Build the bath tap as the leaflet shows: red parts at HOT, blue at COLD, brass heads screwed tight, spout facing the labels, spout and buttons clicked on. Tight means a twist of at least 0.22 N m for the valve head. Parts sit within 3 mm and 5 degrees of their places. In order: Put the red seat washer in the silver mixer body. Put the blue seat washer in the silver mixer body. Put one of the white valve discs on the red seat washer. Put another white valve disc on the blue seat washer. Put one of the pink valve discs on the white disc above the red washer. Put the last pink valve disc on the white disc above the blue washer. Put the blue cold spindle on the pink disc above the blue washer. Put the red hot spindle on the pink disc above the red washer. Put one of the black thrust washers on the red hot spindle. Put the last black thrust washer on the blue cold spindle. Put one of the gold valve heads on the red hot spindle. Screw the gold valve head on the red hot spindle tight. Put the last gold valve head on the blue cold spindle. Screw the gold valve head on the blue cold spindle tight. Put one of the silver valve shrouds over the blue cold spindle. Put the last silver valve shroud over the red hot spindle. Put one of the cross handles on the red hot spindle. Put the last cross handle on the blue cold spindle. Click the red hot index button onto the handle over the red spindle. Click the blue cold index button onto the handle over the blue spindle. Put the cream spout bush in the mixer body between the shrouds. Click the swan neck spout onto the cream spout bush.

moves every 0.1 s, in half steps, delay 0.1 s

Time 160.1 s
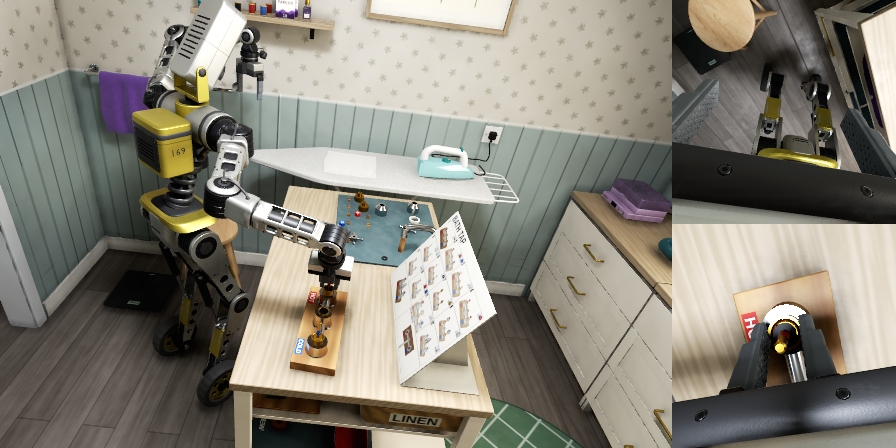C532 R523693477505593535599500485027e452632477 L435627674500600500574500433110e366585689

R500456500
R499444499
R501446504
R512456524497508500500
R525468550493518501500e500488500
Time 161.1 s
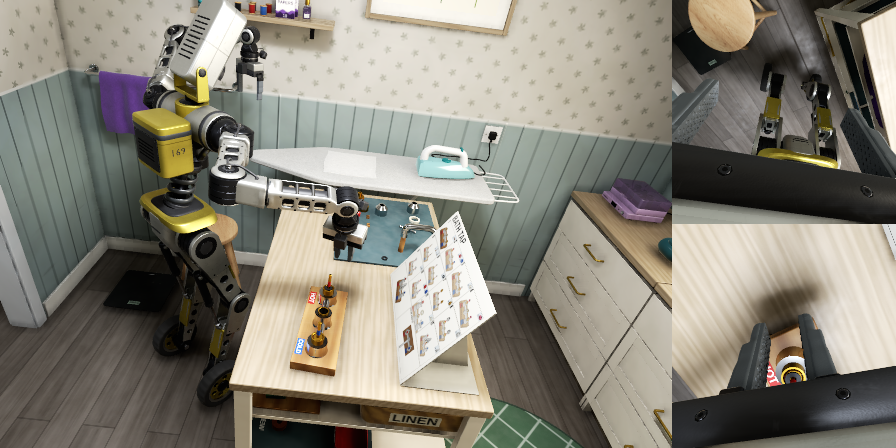C532 R534681496510597523593500462027e457622478 L435627674500600500574500433110e366585689

R562528584487536507500e587500523
R565528581488536508500
R567528577488536508500
R570530574488534508500
R571532573490534510500
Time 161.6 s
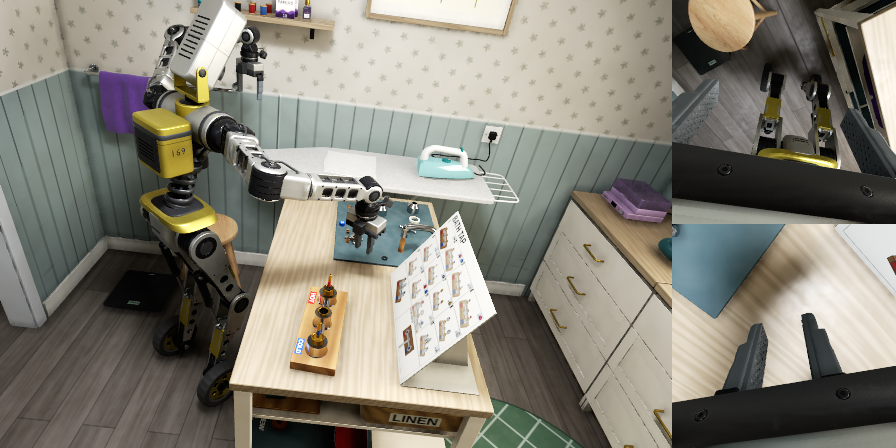C532 R552690520507599508574500432032e487622488 L435627674500600500574500432110e366585689

R570534566493532510500
R563536559493530507500
R548532543494522505500
R530526526496514504500
R517518512
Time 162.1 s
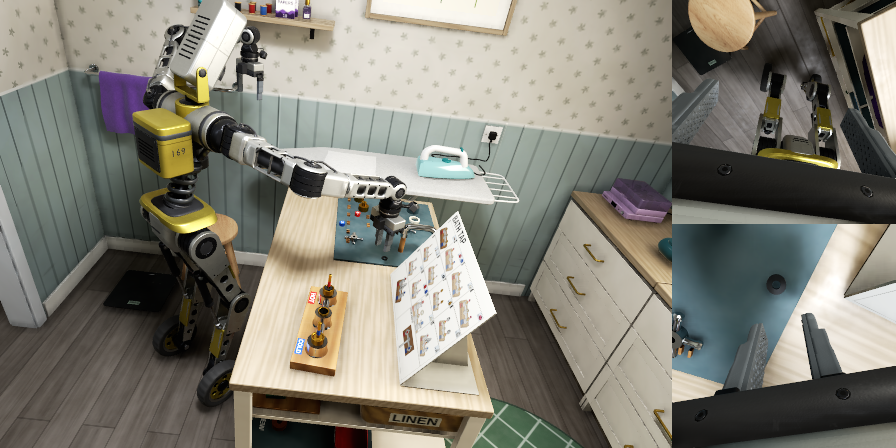C532 R568699535500600500554500416032e506628505 L435627674500600500574500432110e366585689

R510514505500502500500
R504508502
R501506501
hold
hold
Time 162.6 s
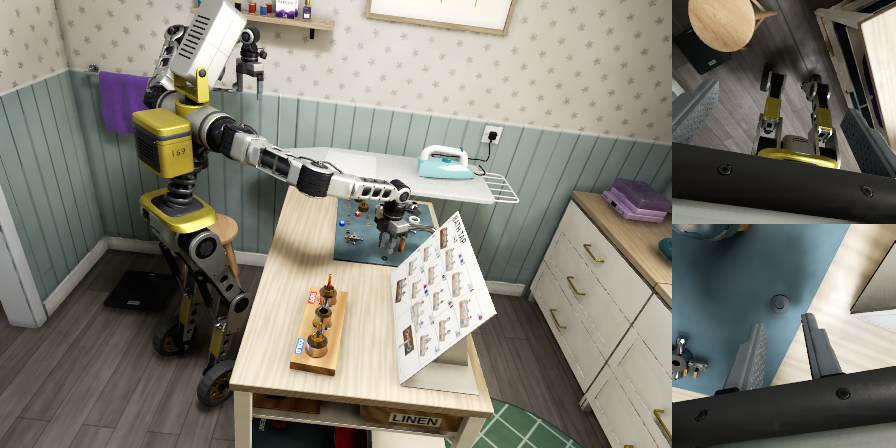C532 R570702537500600500553500415032e507629507 L435627674500600500574500433110e366585689

hold
R501508501500506500500
R504518504500512500500
R507528507500512500500
R505534506500510500500
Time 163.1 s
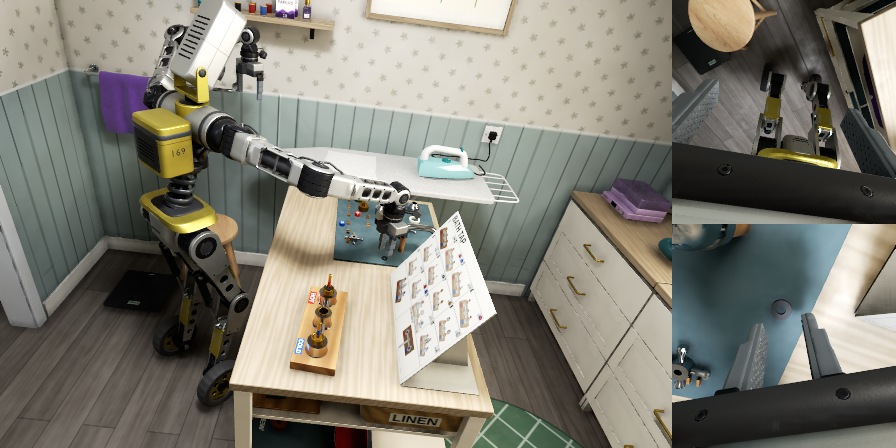C532 R571704537500600500548500412032e508629508 L435627674500600500574500433110e366585689

R503532503500506500500
R503522500
R500514500
R499510501
hold
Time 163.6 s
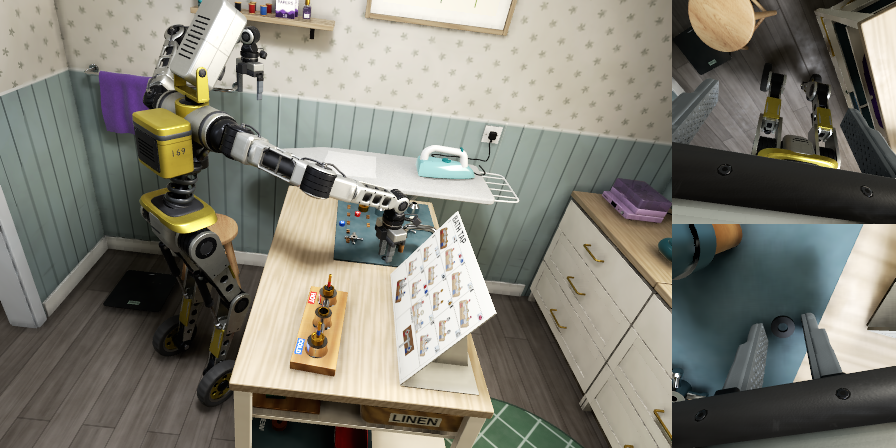C532 R571711538500600500545500411032e509631510 L435627674500600500574500432110e366585689

R500502500
R501502499500500500485
hold
R500500500
hold
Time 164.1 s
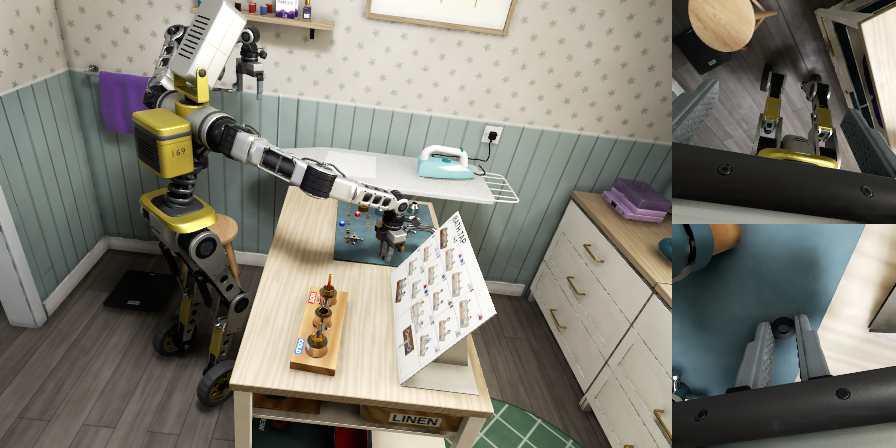C532 R571711538500600500545500411020e509631511 L435627674500600500574500432110e366585689

hold
R500500500500500500496
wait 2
R496478493
R489458480
R475450452
R463454428
R455460414e441474434
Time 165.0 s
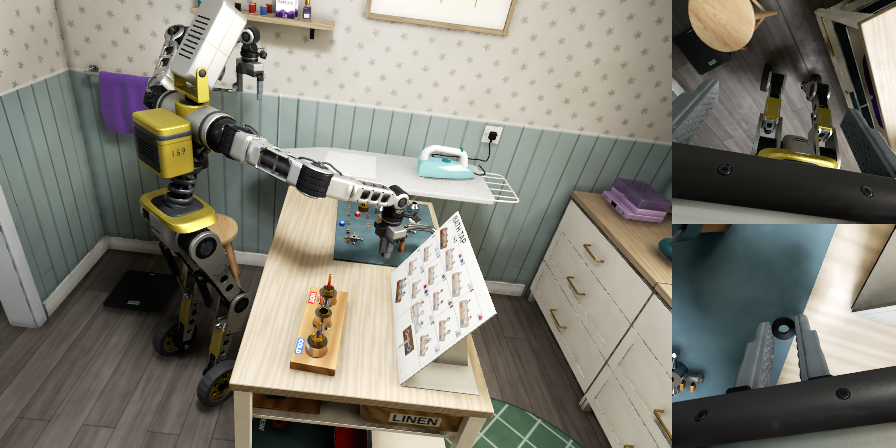C532 R569704533500600500545500411020e506628505 L435627674500600500574500433110e366585689

R452466411500500500500e438480440
R451472409
R451474406
R451474406
R452474408
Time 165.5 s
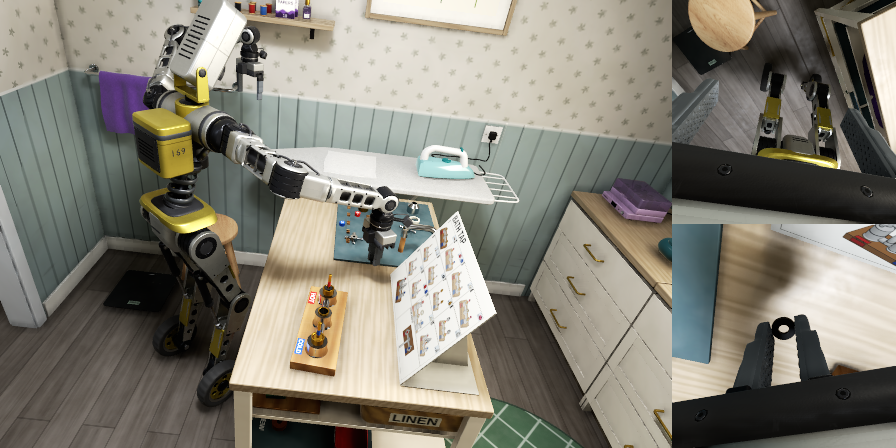C532 R555694507501600500545500411020e485620488 L435627674500600500574500432110e366585689

R452476408e439488470
R452476408e440490474
R452474408e444492478
R451474406e448490483
R451476406e454492486
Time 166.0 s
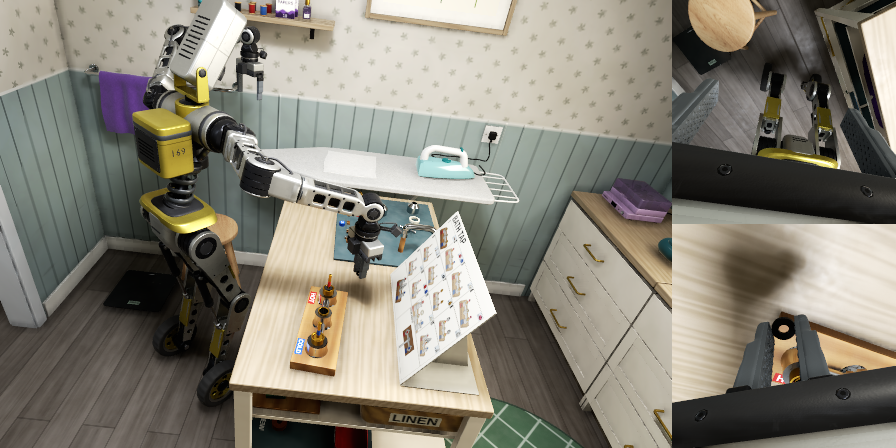C532 R543688484500600500545500411020e472618482 L435627674500600500574500433110e366585689

R452476408e457496489
R452476408
R452474408
R452474408
R451476406
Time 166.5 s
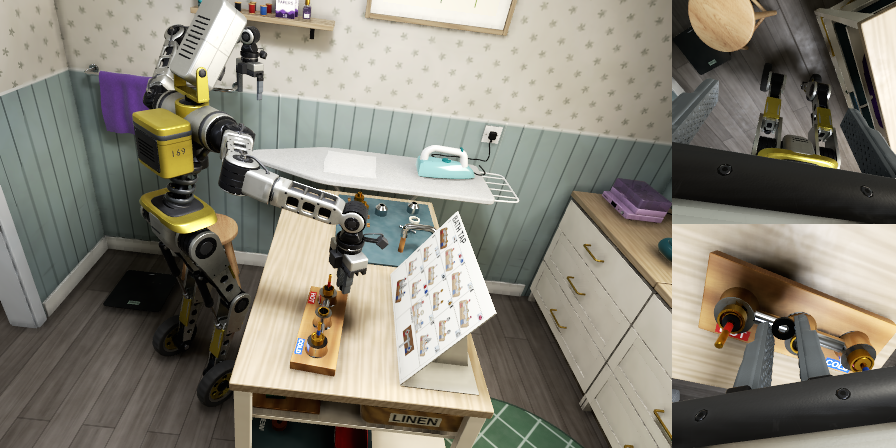C532 R530681459500600500545500411020e461616479 L435627674500600500574500432110e366585689

R451480406
R453484409
R462490424
R469498441
R480506461
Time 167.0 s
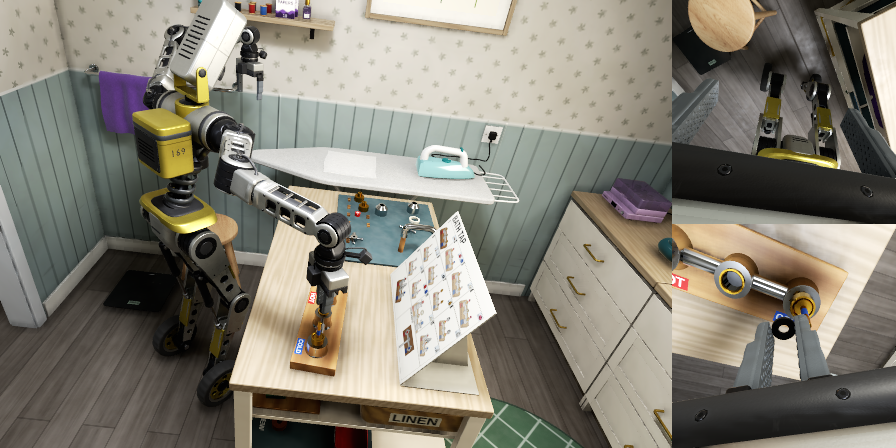C532 R518677436501600500545500411020e460616479 L435627674500600500574500432110e366585689

R489510477
R495508489
R497506494
R499506499
hold
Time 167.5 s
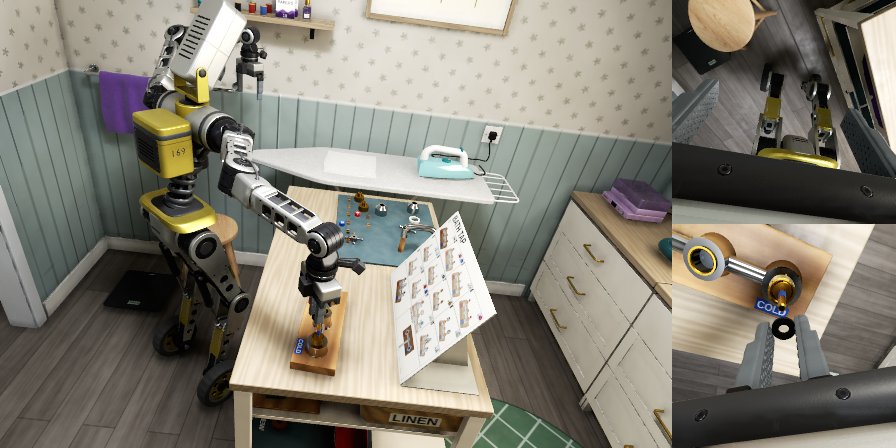C532 R515678430500600500545500411020e462619479 L435627674500600500574500433110e366585689

hold
R500500500
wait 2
R510506505
R518514508
R517516506
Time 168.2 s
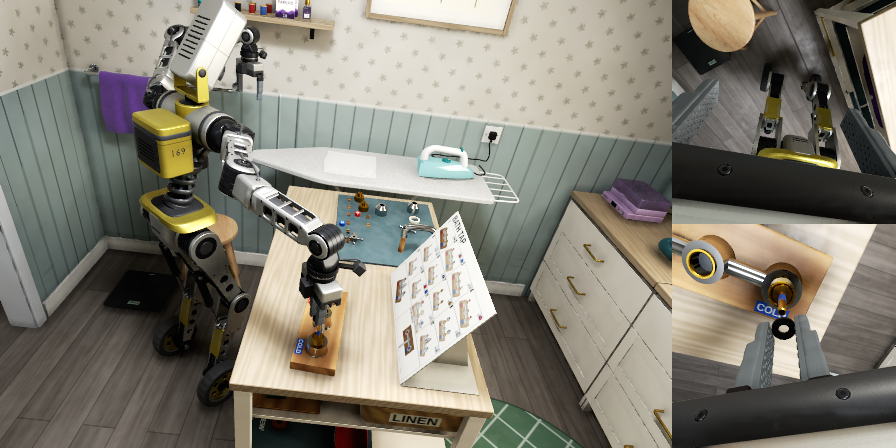C532 R516680430500600500545500411020e462619479 L435627674500600500574500432110e366585689

R507514502
R500512500
R500512500
R500518500e500518497
R500526500
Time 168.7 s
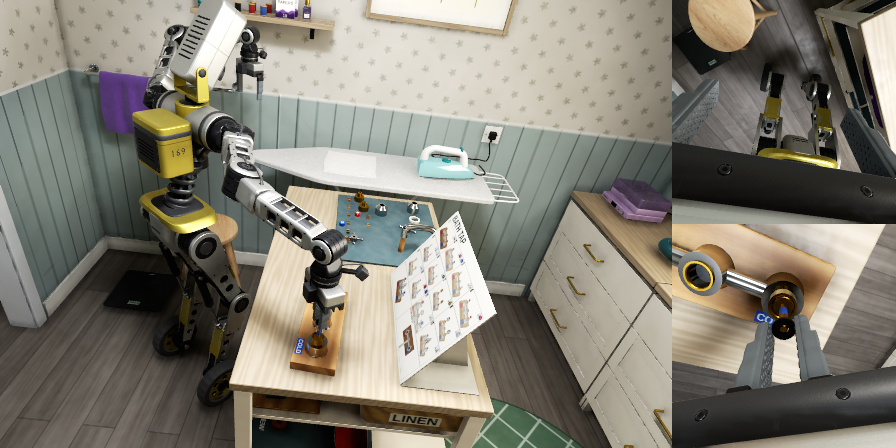C532 R517683431500600500545500411020e464621479 L435627674500600500574500432110e366585689

R500532500
R500536500
R500534500
R500526500
R500516500
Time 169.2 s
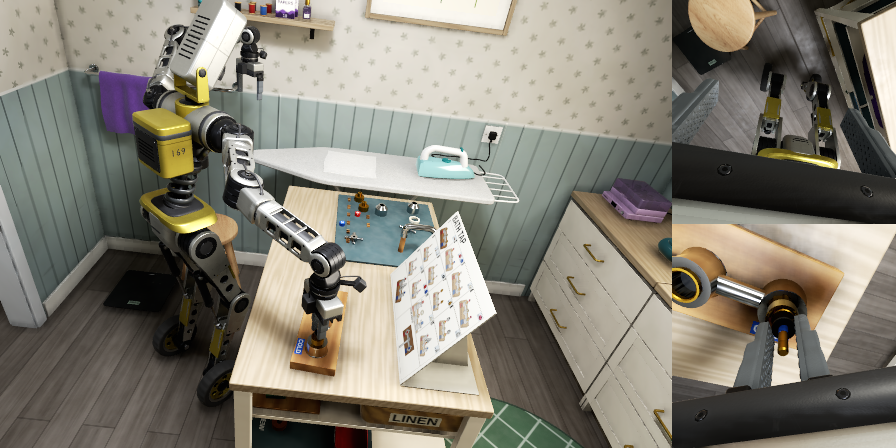C532 R517692431500600500545500411020e464626479 L435627674500600500574500432110e366585689

R500510500
R500508500
R500506500500500500510
R500502500500500500507
hold
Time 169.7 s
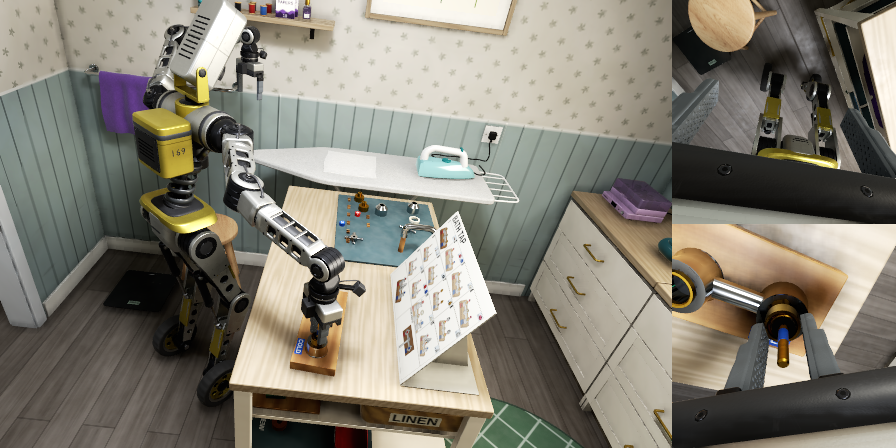C532 R517695431500600500545500411027e465628479 L435627674500600500574500433110e366585689

hold
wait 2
R500478500
R500456500
R500446500
R501444504
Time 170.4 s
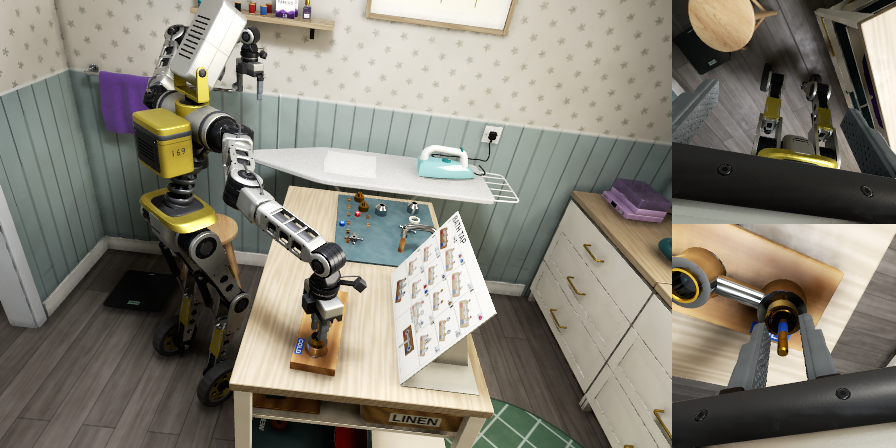C532 R517690431500600500545500411027e464625479 L435627674500600500574500432110e366585689

R504444521
R508448544
R513464573
R517482597e459476497
R520496607e469484499
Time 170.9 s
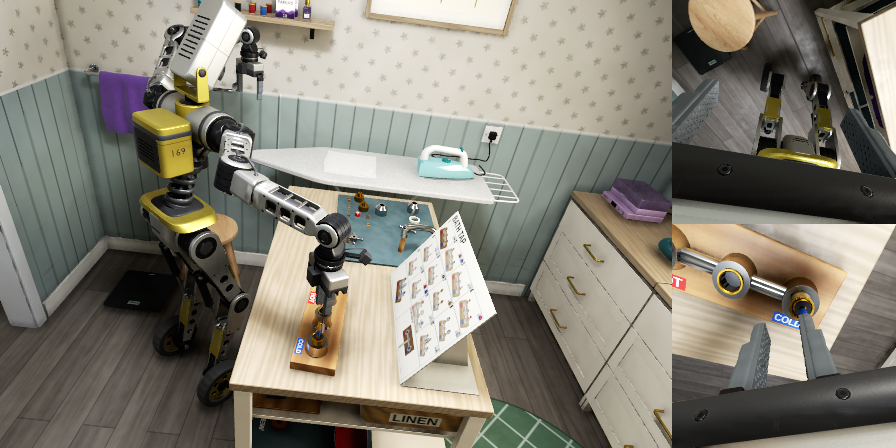C532 R519676442500600499545499411027e456615478 L435627674500600500574500432110e366585689

R520502607501500501523e482488501
R519508608
R520510610
R520510610501500499500
R522510608e516498502
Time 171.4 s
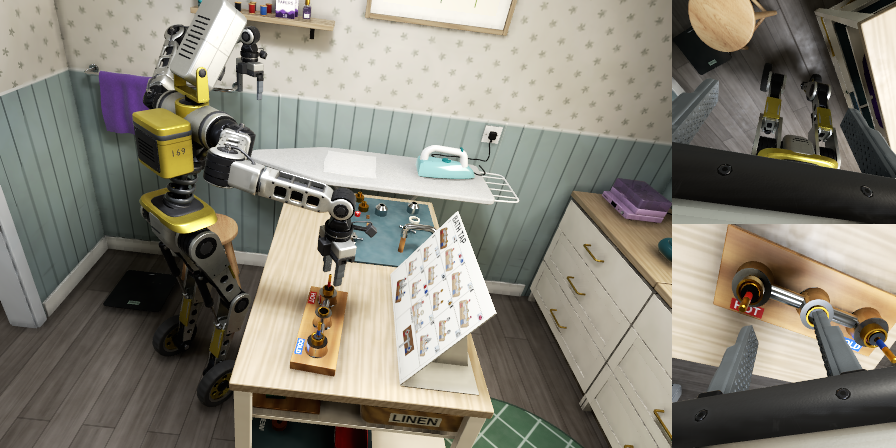C532 R525677471500600499545500411050e454611479 L435627674500600500574500432110e366585689

R520512607e524502502
R520512607e534504504
R519510608
R519510608
R520510607
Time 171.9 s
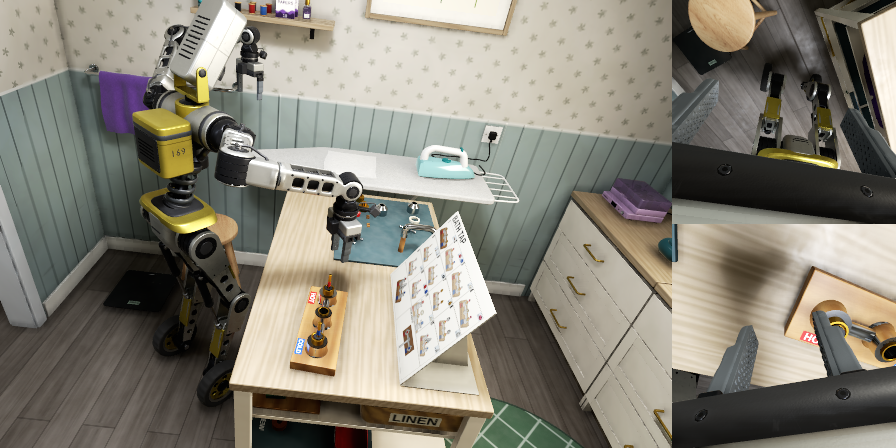C532 R530680500500600500545499411050e463611480 L435627674500600500574500433110e366585689

R520510607
R520510607e563516518
R520510607e567522522
R520510607e574528529
R518510607
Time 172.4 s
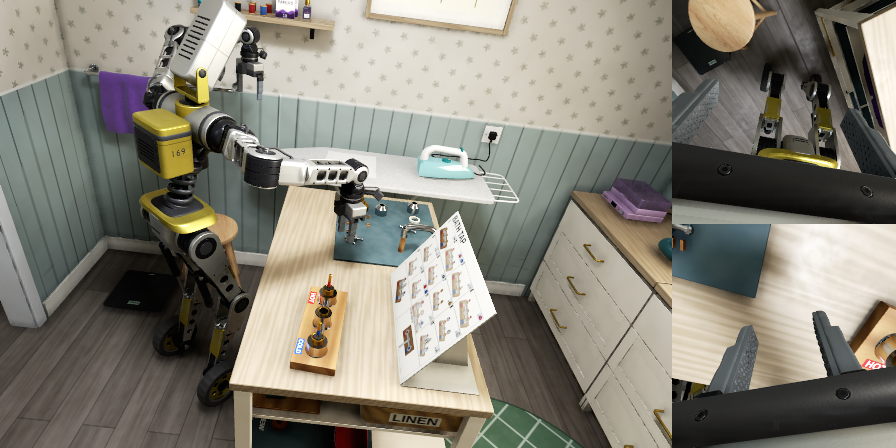C532 R535682526500600500545500411050e477614485 L435627674500600500574500433110e366585688

R519510608
R520510607
R520510607
R520510607
R519510608
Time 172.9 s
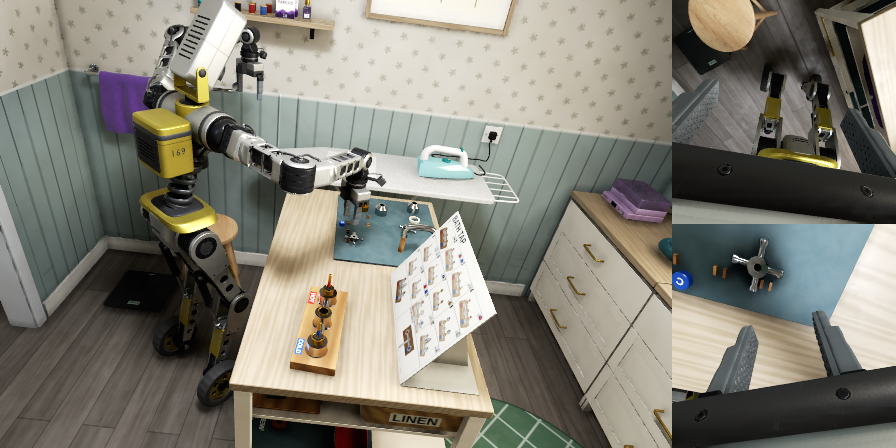C532 R541685558500600500545500411050e502624501 L435627674500600500574500432110e366585689

R520510607
R520510607
R520510607
R518510607
R519510608e536522600
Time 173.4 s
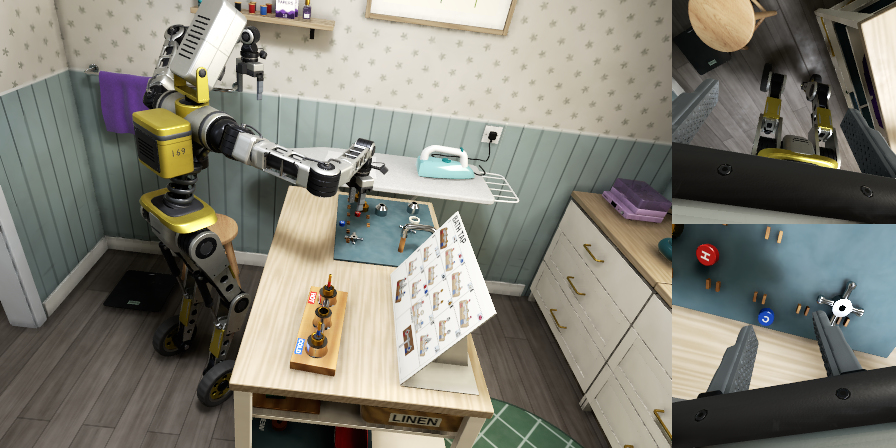C532 R545688584500600500545500411050e514633519 L435627674500600500574500433110e366585689

R520510607
R520510607
R519512605
R519514605
R519518600
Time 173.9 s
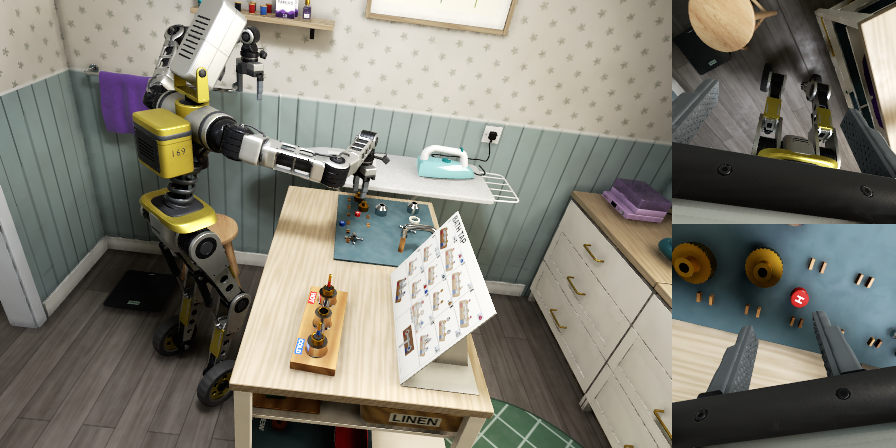C532 R550691612500600500545500411050e521638547 L435627674500600500574500432110e366585689

R517522591
R513522567
R510520543
R508516520
R504514510
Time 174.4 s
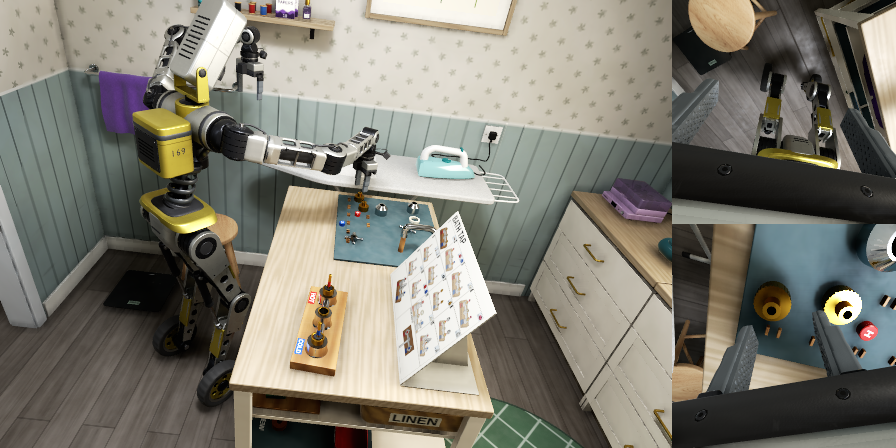C532 R554696633500600499545500411050e518640571 L435627674500600500574500432110e366585689

R501510504
R500506503
hold
hold
hold
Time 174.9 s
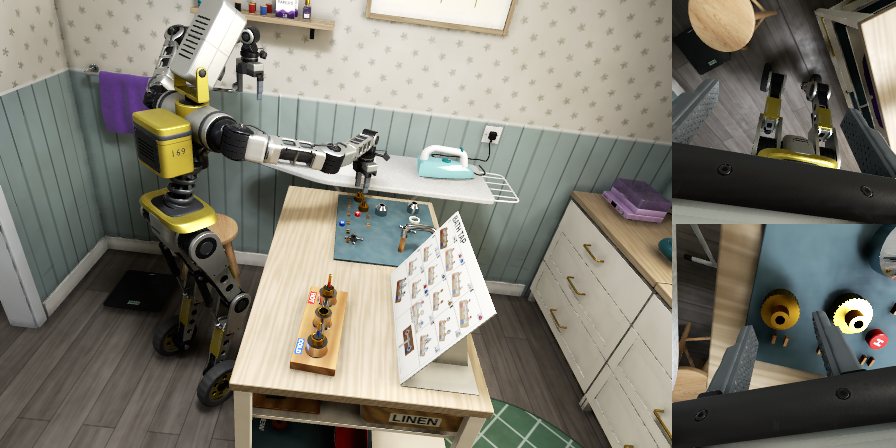C532 R555698635500600500545500411050e517641573 L435627674500600500574500432110e366585689

R500514500
R500528503
R498536504
R500538503
R500532503
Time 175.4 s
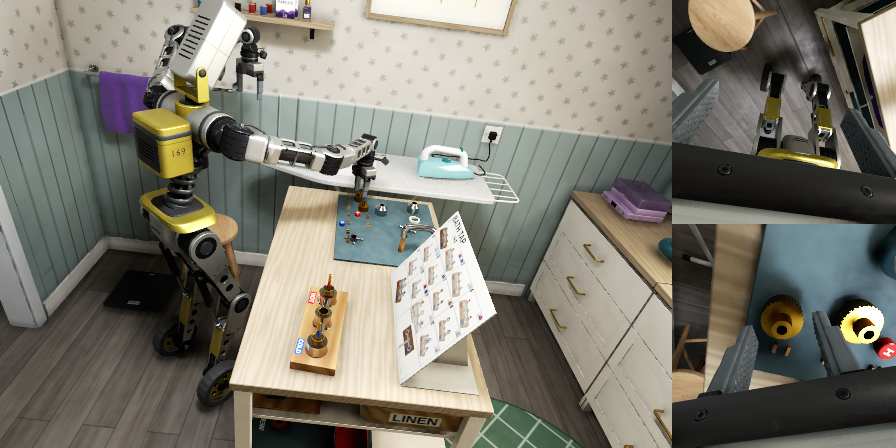C532 R554705635500600500545500411050e516643574 L435627674500600500574500433110e366585689

R500524500
R500514500
R500508500
R500504500
hold
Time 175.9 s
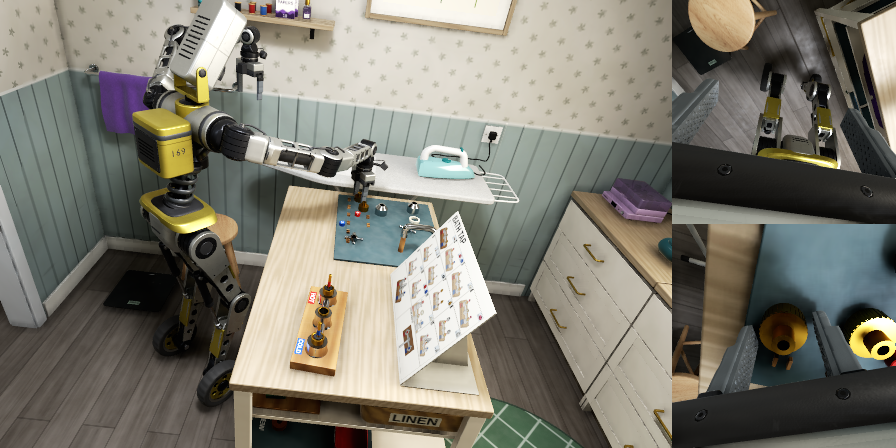C532 R554709635500600500545500411050e516645575 L435627674500600500574500433110e366585689

R500500500500500500477
hold
hold
hold
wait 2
R497474494
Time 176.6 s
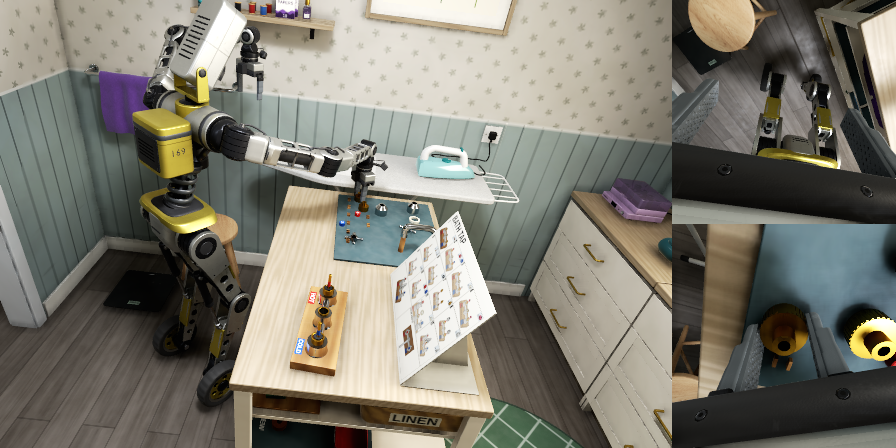C532 R554709635500600500545500411038e516645575 L435627674500600500574500432110e366585689

R496450484500498500500
R489436456500494500500
R477440426500492500500
R471452404500490503500
R467464397500486503500
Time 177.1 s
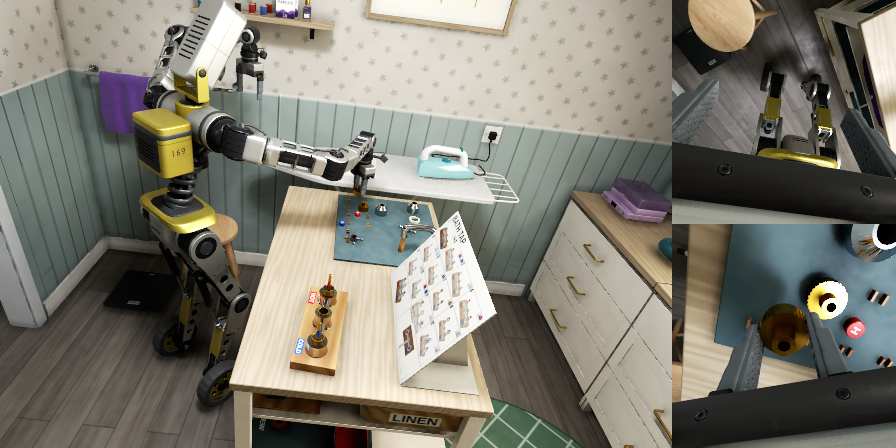C532 R551696624501600500549500413039e520641561 L435627674500600500574500432110e366585689

R468474396500486503500
R468480393499486501500
R470482391499486501500
R471482390499486501500
R471484390499486501500
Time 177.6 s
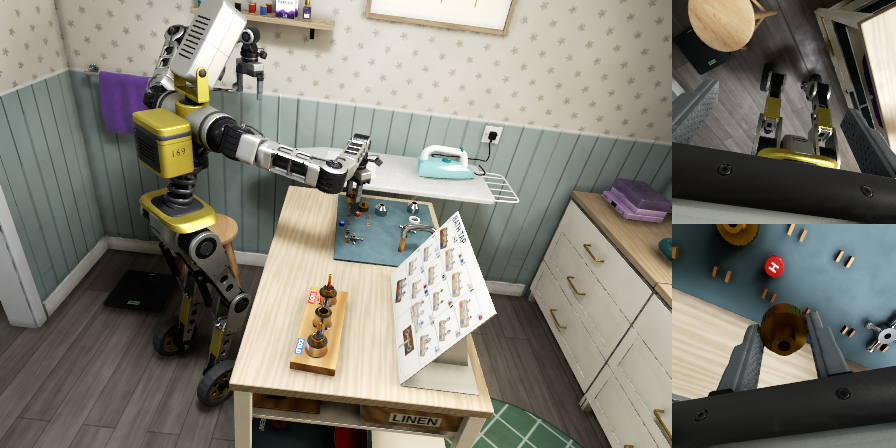C532 R542689593501600500561500421039e516635525 L435627674500600500574500432110e366585689

R472484392500486503500
R475484392501486501500
R475482392500486500500
R475482392499486501500
R477484390499486501500
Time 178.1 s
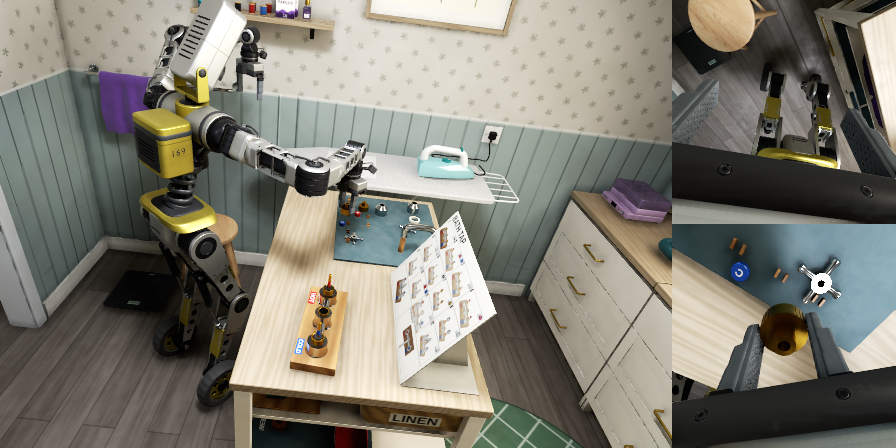C532 R536685567501600500570500428039e505626504 L435627674500600500574500433110e366585689

R480484390500488500500e419458434
R480482390500488500500e414466441
R480482390500486500500e415472450
R481484392499486501500
R482484390499486501500
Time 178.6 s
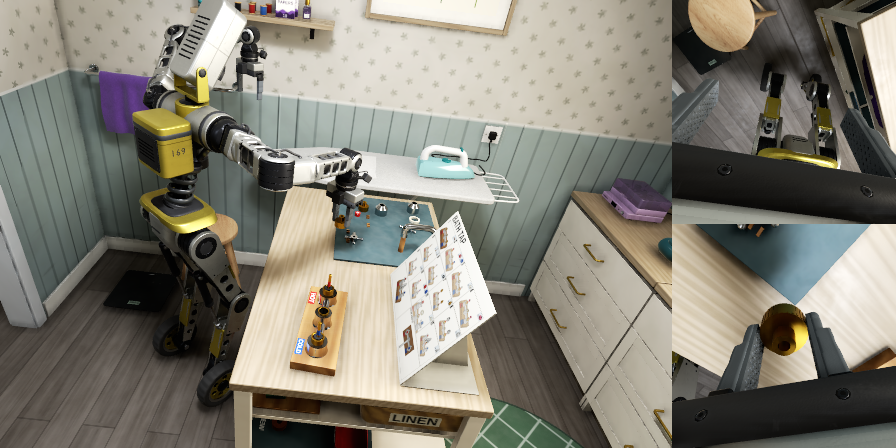C532 R530680534500600500579500439039e478614485 L435627674500600500574500432110e366585689

R484482389500486500500
R484482389500486500500
R485482391500488500500e431494485
R485484391499486501500e440502488
R488484391499486501500
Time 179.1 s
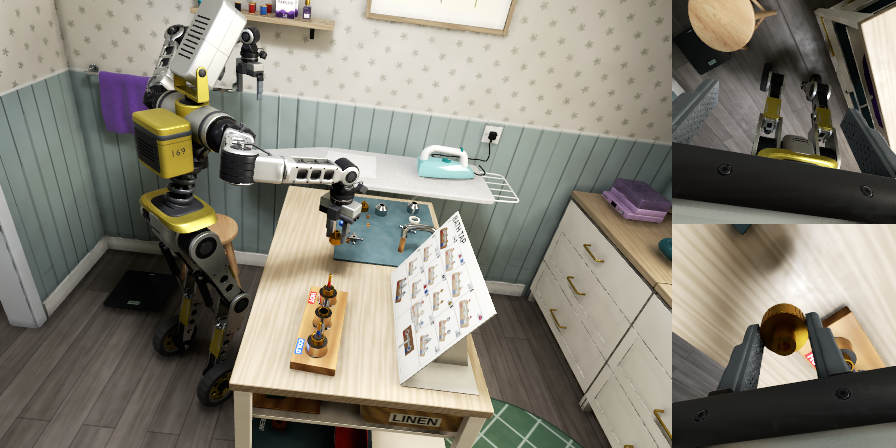C532 R526676505500600500586500449039e459611480 L435627674500600500574500433110e366585689

R488486391500486500500
R489490392499486499500
R490496405497488500500
R493502422499490501500
R496508446e494514497
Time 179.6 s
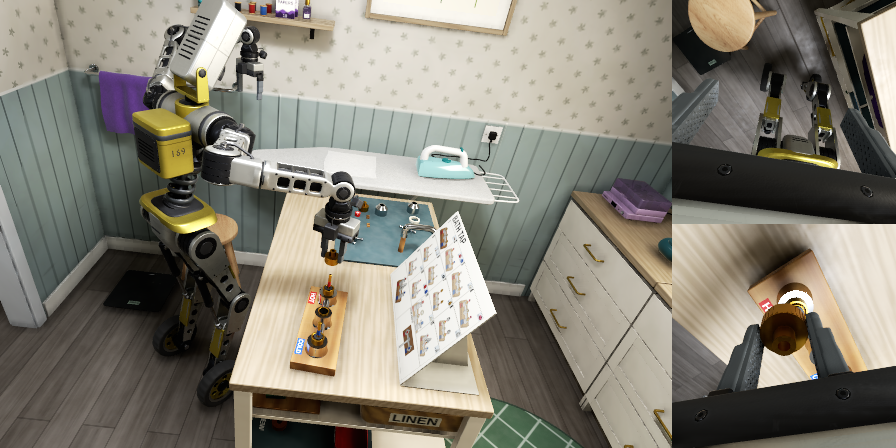C532 R523674479500600500591500459039e451611479 L435627674500600500574500432110e366585689

R498510469499496499500
R500510486
R500508494
hold
R500502500
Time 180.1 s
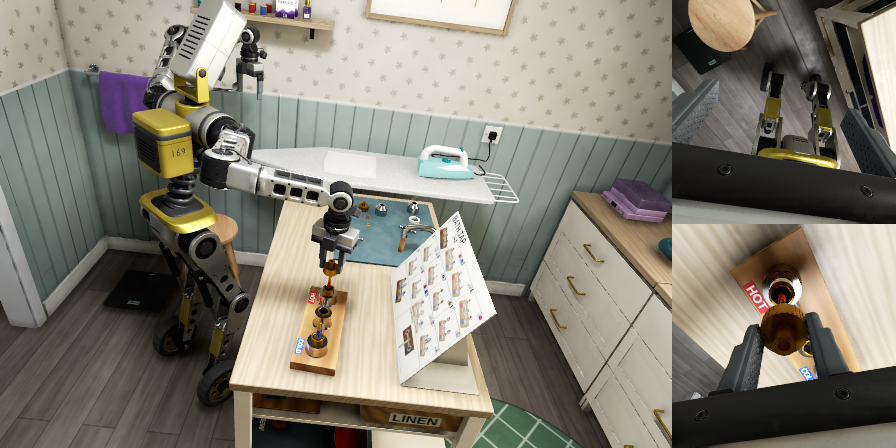C532 R523677474500600500592500461039e451613478 L435627674500600500574500433110e366585689

hold
hold
hold
R503508506
R504516510
R503518509
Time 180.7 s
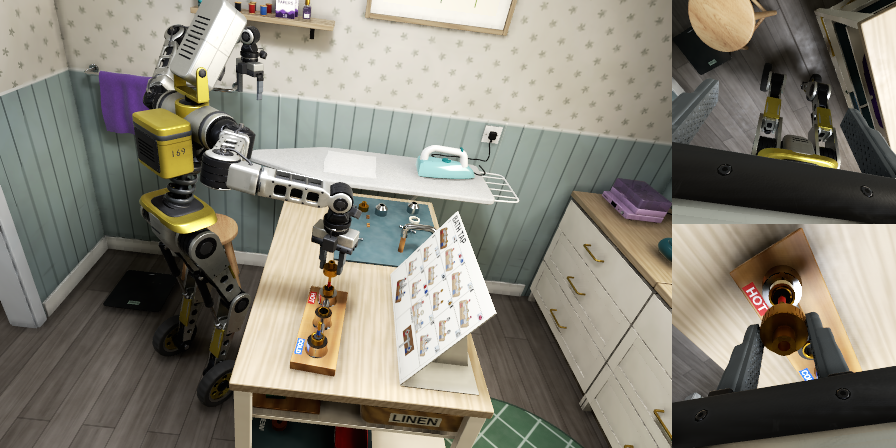C532 R523678475500600500592500461039e451614478 L435627674500600500574500432110e366585689

R501514504
R500512503
R500512500
R500520500
R500530500
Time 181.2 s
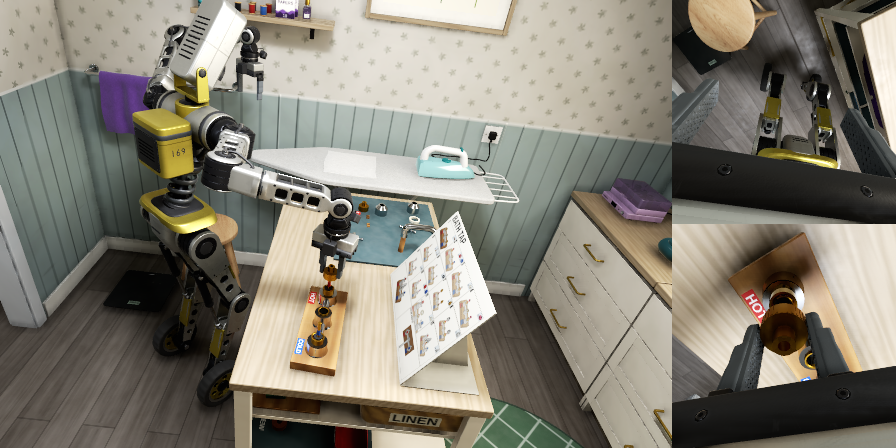C532 R523682476500600500592500461039e452615478 L435627674500600500574500432110e366585689

R500536500
R500536500
R500530500
R500520500
R500512500
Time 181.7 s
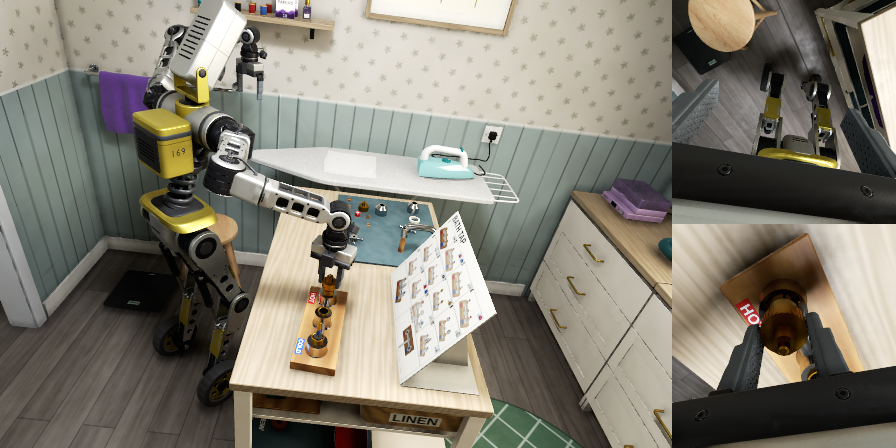C532 R523692476500600500592500461039e454617478 L435627674500600500574500432110e366585689

R500510500
R500510500
R500508500
R500504500
hold
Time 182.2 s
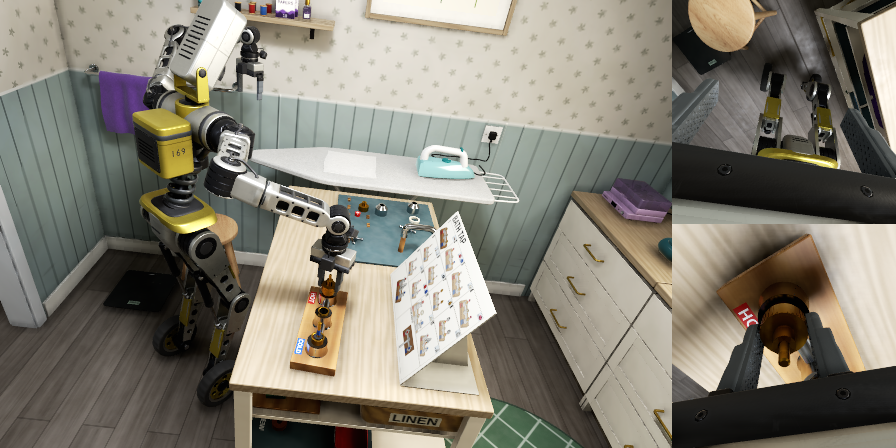C532 R523694476500600500592500461039e454618478 L435627674500600500574500433110e366585689

hold
R500500500500544500500e500502500
R500500500500588500500
R500500500500606500500e503498500
R500500500500606500500
R500500500500608500500
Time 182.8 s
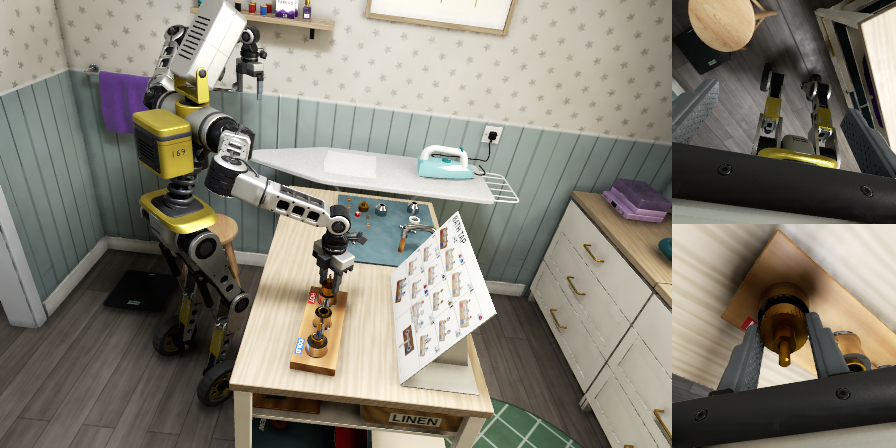C532 R523694476500600500553500415039e454617478 L435627674500600500574500432110e366585689

R500500500500608500500e504492502
R500500500500606500500
R500500500500606500500
R500500500500608500500e504492502
R500500500500608500500
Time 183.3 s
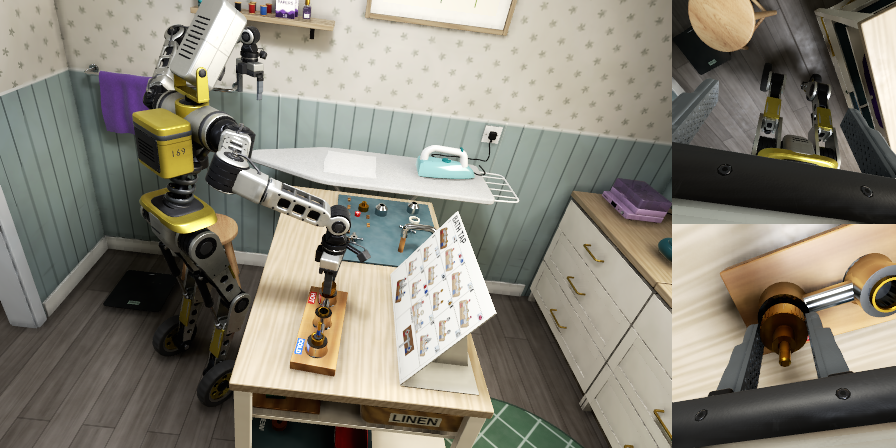C532 R523694476500600500468500405039e456614478 L435627674500600500574500433110e366585689

R500500500500608500500
R500500500500606500500e506488503
R500500500500606500500
R500500500500608500500e506490503
R500500500500608500500
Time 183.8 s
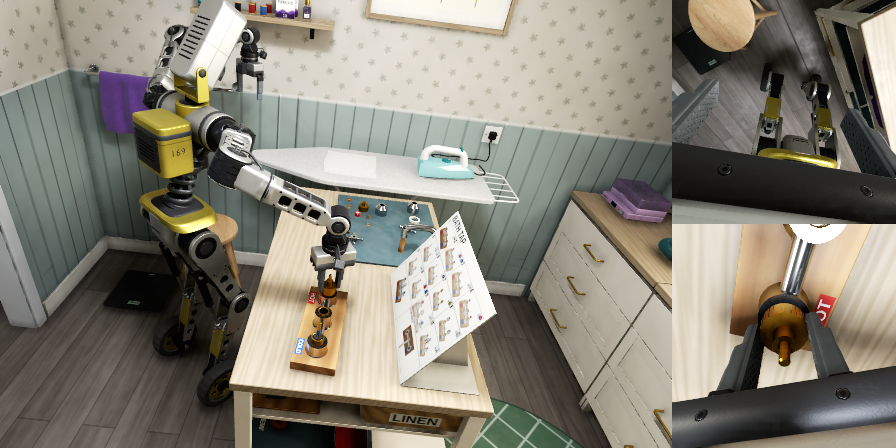C532 R523694476500600500401500484039e457611479 L435627674500600500574500433110e366585689

R500500500500606500500
R500500500500606500500e507486504
R500500500500608500500
R500500500500608500500e510486505
R501500499500600500510
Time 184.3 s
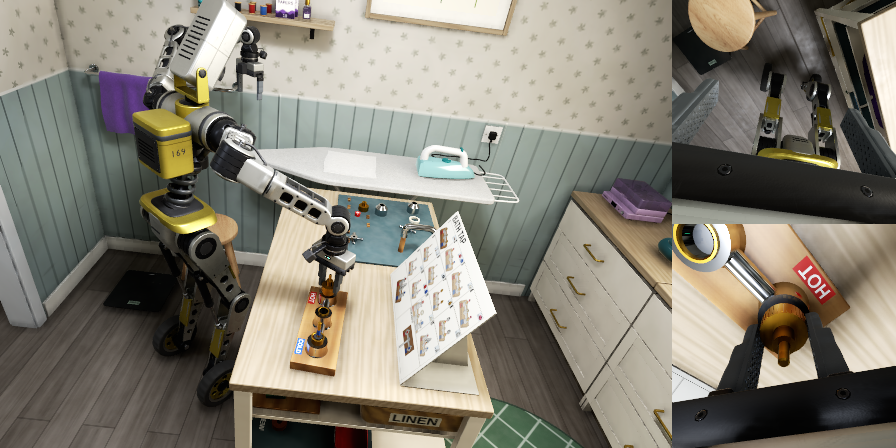C532 R523694476500600500433500574039e459607481 L435627674500600500574500432110e366585688

R501500499500564500507
R500500500499524501500
hold
R500500500500492500500
R500500500500454500500e492514494
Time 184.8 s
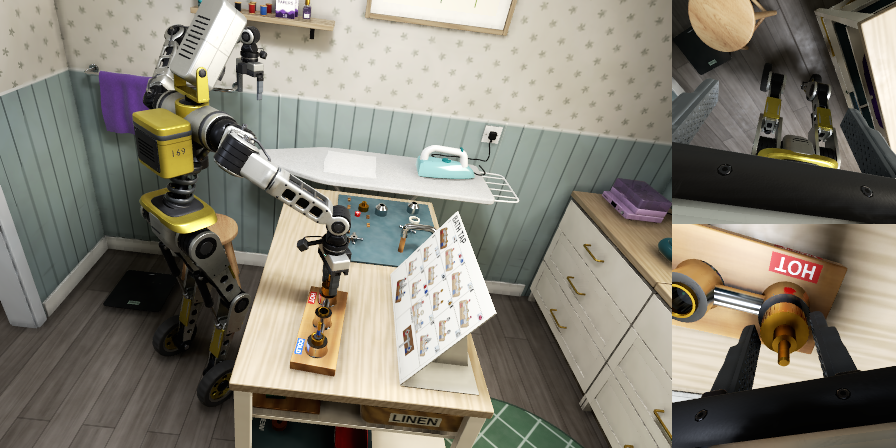C532 R523694476500600500465500594046e460605481 L435627674500600500574500432110e366585689

R499500499500412500500
R499500499500390500500
R500500500500386500500e492520494
R501500501500386500500
R500500500500388500500e492520494
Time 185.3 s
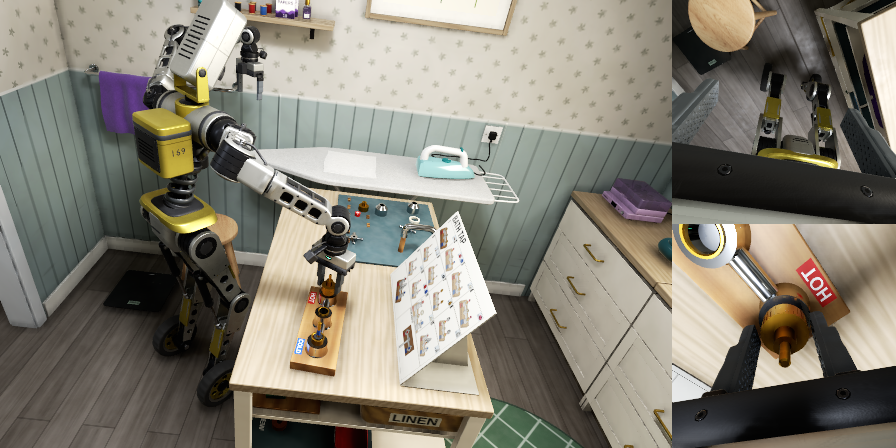C532 R523694476500600500407500536046e458610480 L435627674500600500574500433110e366585689

R499500499500388500500
R500502500500386500500
R500500500500386500500e494514497
R501500501500388500500
R500500500500388500500e494514497
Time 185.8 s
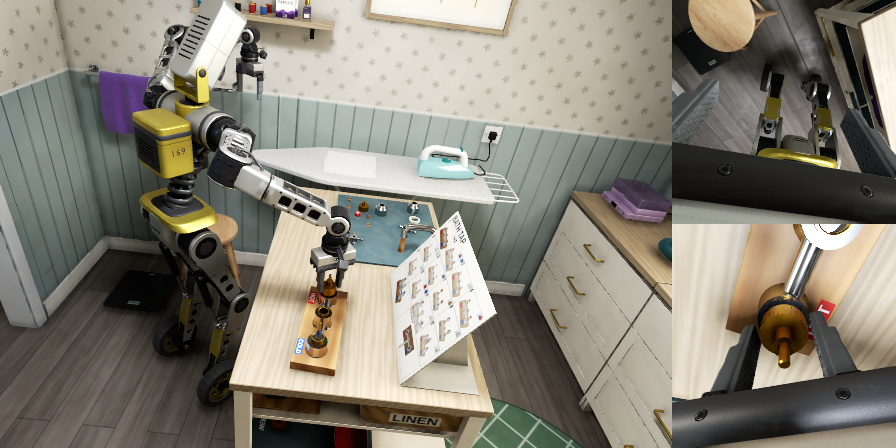C532 R523694476500600500416500446046e456613479 L435627674500600500574500433110e366585689

R500500500500386500500
R500500500500386500500e494514497
R500500500500388500500
R500500500500388500500e496510498
R500500500500386500500
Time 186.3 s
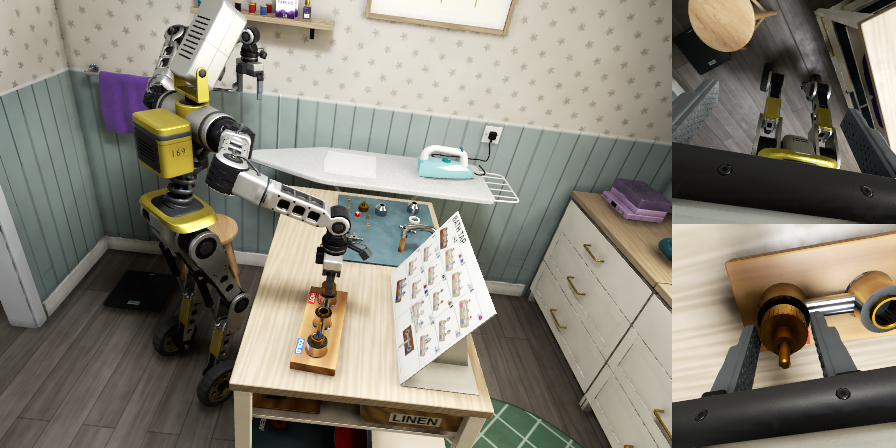C532 R523694476500600500504500400046e455616478 L435627674500600500574500432110e366585689

R500500500500386500500e496510498
R499500499500388500500
R500500500500388500500e496510498
R500500500500386500500
R500500500500386500500e499510499
